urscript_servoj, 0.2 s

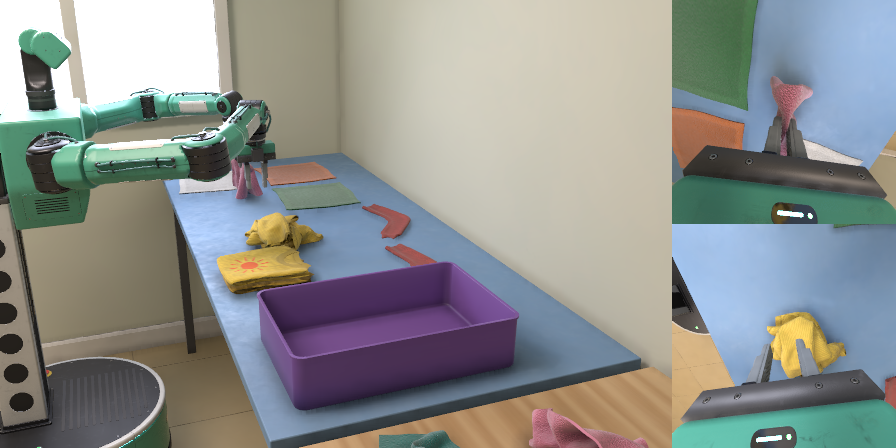R joints 96 32 -88 96 95 -95 -26, 605 -126 154, 0 0 -100, 100 0 0, 35. L joints 89 45 -83 98 83 -90 -38, 641 240 121, 16 0 -99, -99 1 -16, 9. Torso joints 534. Base. Camera 187 -2062 740, 30 89 -34, 94 -33 -2
servoj([1.6759, 0.5634, -1.5323, 1.6675, 1.6603, -1.6548, -0.4576]) # right
rq_move(173) # right
servoj([1.5545, 0.7924, -1.4555, 1.7146, 1.4475, -1.5765, -0.6630]) # left
rq_move(235) # left
set_torso([0.534])
set_base([0.000, 0.000, 0.0000])

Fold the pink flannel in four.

servoj([1.5464, 0.8134, -1.4547, 1.7620, 1.4124, -1.5466, -0.6359]) # left
rq_move(244) # left
set_base([0.000, 0.000, 0.0002])
